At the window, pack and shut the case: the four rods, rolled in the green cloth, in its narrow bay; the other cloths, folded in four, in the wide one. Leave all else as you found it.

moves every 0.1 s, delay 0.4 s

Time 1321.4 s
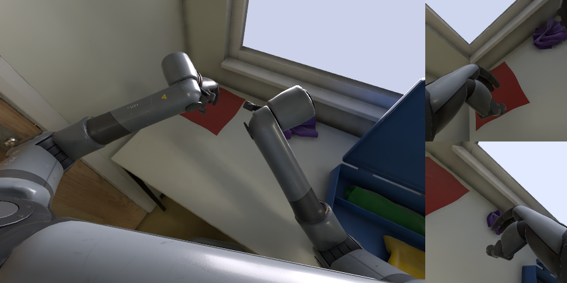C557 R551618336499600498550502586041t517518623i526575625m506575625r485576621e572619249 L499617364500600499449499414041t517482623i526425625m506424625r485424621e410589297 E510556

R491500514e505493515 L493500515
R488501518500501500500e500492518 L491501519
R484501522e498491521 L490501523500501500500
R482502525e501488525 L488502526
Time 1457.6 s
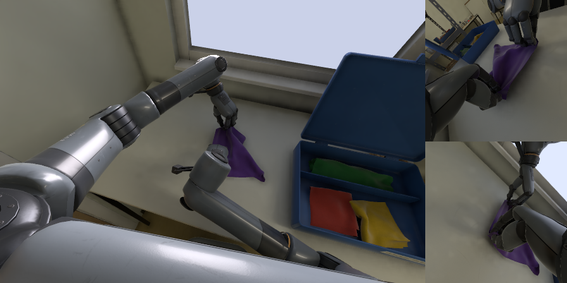C557 R502642317500600499519501598000t516545620i525559624m506558624r487554621e564623239 L513642363500600499424500565000t518457622i525441625m506444624r487449621e445584313 E510556

R503480501501497500500 L496483502499496499500
R503480502501496499500m500492496e503497509 L495483502499495499500
R504480502502495499500t504517492i499486494r500499500e505497509 L493483502499495499500
R505481502502495500500m500491496e505498507 L493483503499495499500
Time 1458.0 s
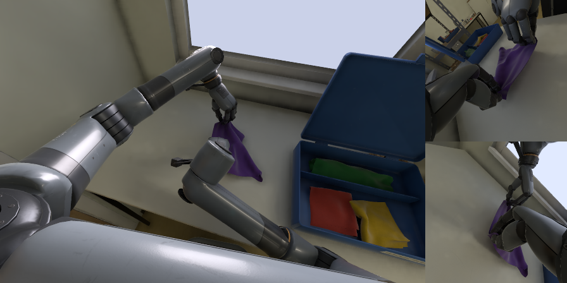C557 R502634317500600499516501599000t516544621i525558624m506558625r487554621e563623242 L512634364500600500422500562000t518457622i525441625m506444624r487449621e441583313 E510556

R505481502502495500500 L493484503499494498500
R505480503502494500500 L492484503499493498500
R505481504502494500500e511494513 L492485503499493498500
R506482506503494500500e518491518 L491485503499493499500
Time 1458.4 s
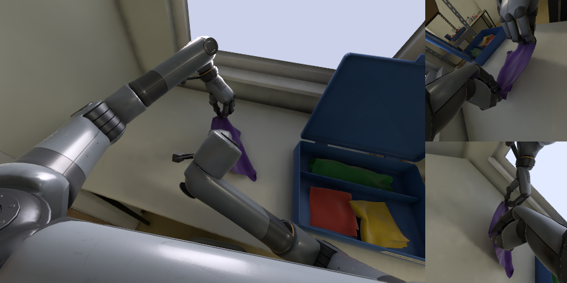C557 R504625318500600501510499599000t516545621i525558624m506558625r487553621e563622246 L509627365501600500418501557000t518457622i525442625m506444624r487449621e437582313 E510556

R506482507503493500500e515493514 L492485503499493499500
R507482508502492500500 L491485504499493498500
R507483509502492501500 L491485504499492498500
R506484509503492501500 L490485504499492498500
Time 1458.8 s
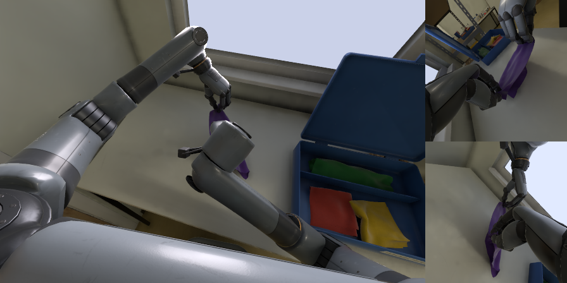C557 R506617320500600504501496600000t516545621i525558624m506557625r487552621e566620250 L506620366504600499413504549000t518457622i525442625m506444624r487449621e432581312 E510556

R507484510503492500500i499486495 L490485504499492498500
R507485511503493500500 L489486504499491498500
R507486512503493501500 L489486505499490498500
R507486513503492501500t504518492 L489486505500490498500e486496496
